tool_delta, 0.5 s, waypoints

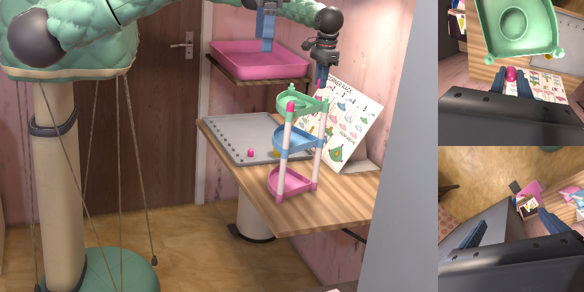R 105 249 1072, 0 100 0, -3 0 100, 110. L 369 531 1688, -1 100 0, -31 0 95, 24. Base. Camera 1712, 2 42 91, 100 -5 0

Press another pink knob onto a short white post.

R500500500500500500500 L501444497501499500476 B500500500
